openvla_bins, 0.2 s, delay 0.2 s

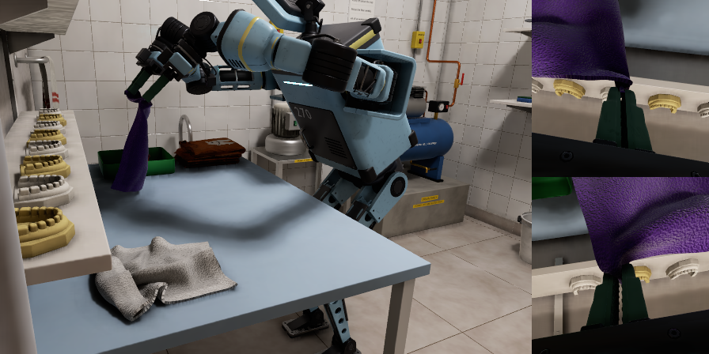R -373 -245 1124, -56 82 -16, 57 24 -78, 6. L -279 -194 956, -70 72 3, 25 28 -93, 2. Base. Camera 1129, 3 -96 -28

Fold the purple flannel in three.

140 139 136 130 130 127 17 140 139 136 130 128 127 2 128 128 128
